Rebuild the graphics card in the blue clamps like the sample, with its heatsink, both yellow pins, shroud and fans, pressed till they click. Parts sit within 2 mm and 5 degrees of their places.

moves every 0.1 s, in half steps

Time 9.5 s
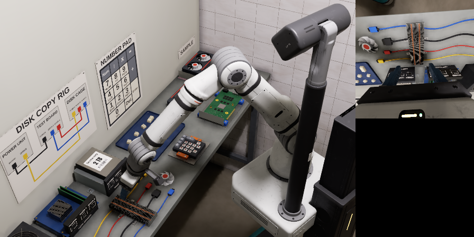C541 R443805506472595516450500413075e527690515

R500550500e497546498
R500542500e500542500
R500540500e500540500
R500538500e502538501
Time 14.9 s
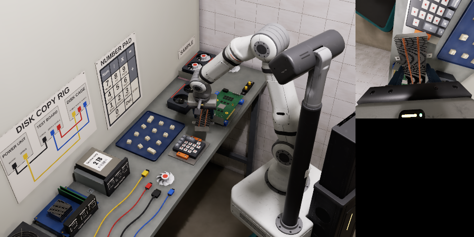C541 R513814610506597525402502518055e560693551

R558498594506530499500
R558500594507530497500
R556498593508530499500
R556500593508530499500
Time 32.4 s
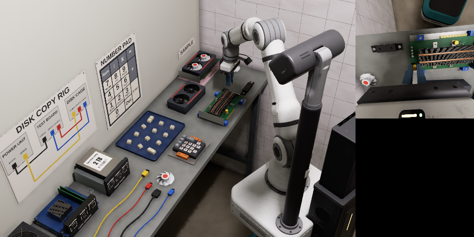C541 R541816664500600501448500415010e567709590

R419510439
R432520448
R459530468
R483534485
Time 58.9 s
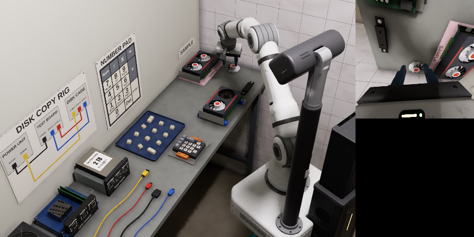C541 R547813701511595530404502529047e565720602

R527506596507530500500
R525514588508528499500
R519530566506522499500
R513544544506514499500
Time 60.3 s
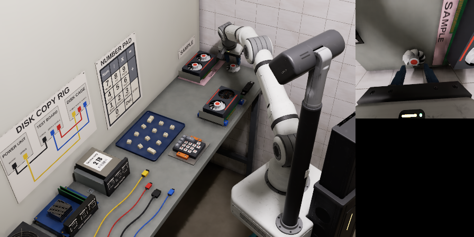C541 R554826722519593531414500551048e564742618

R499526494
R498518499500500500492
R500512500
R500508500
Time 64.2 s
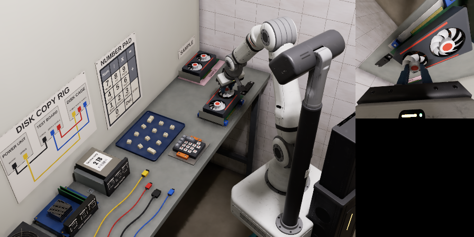C541 R538814653489591540410508457028e570696568

R500500500
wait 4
R500502500
R500504500
R501506498
R501506498
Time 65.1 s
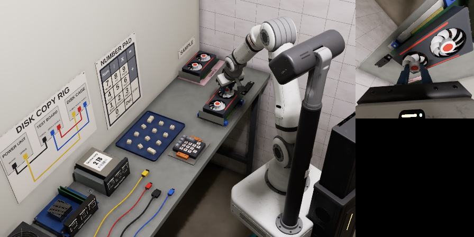C541 R538815653489591540410508458028e570696569

R500506497
R498506496500502500500
R498506499496510502500
R500506500494518505500
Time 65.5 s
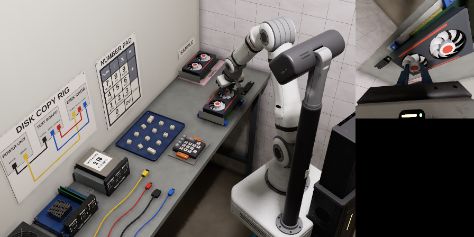C541 R538816653490591539408507460028e569697570

R502506501491516506500
R502504501491510506500
R500502503494506505500
hold
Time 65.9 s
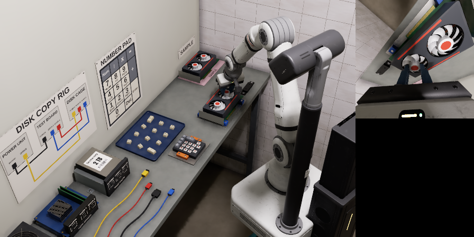C541 R538818653489593535405500468028e569698572

R500500500500500500500
hold
hold
R500508500
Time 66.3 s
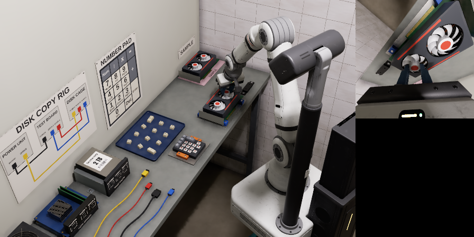C541 R538818653489593535405500469028e569698572

R500514500
R500520500
R500524500
R500526500
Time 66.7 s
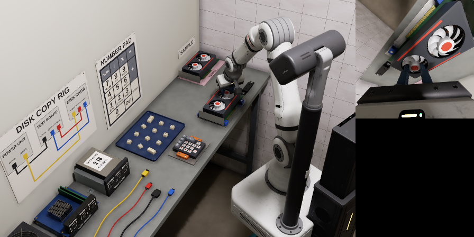C541 R538819653488593536405500468028e569698572

hold
R500510500
R500498500
R500494500
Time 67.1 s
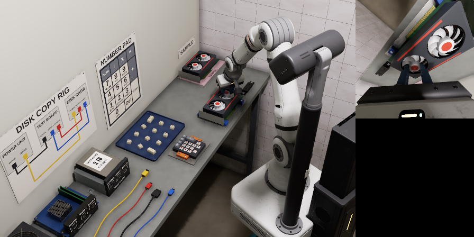C541 R538819653489593535405500468028e569698572

hold
hold
R500496500500500500511
R500500500
hold
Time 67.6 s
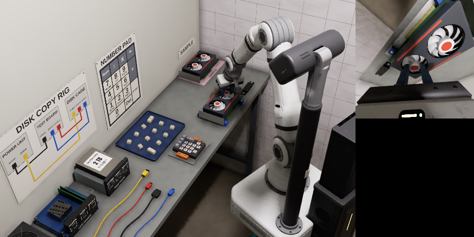C541 R538819653489593535405500468034e569698572

hold
hold
hold
R500482500
R501460498
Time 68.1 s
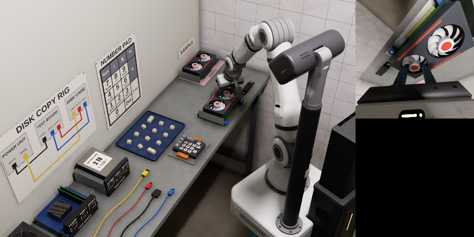C541 R538817653489593534405500468039e569698571

R504436491
R508424481
R513424468
R518434458
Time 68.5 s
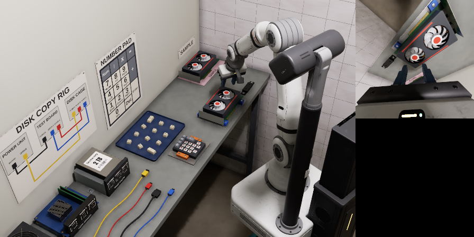C541 R540804650489593535405500468039e574692559

R515452462
R511470471
R505486486
hold
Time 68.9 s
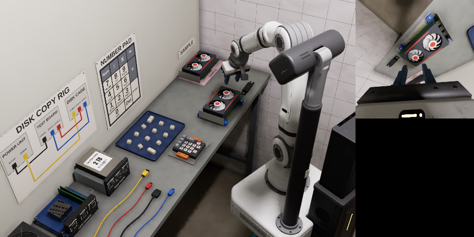C541 R543795642489593535405500468039e578690550

R500500500
hold
hold
hold
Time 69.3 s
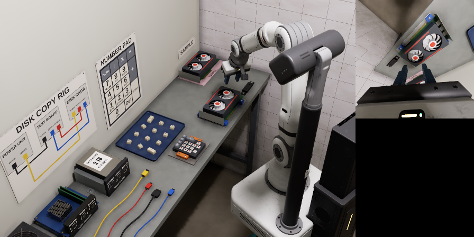C541 R543795642489593534405500468039e578690550

hold
hold
hold
hold
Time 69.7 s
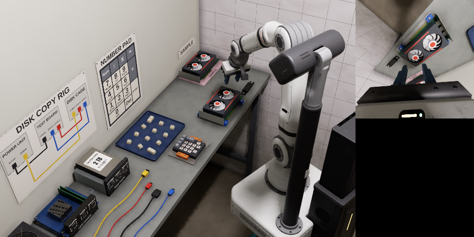C541 R543795642489593534405500468039e578690550

done
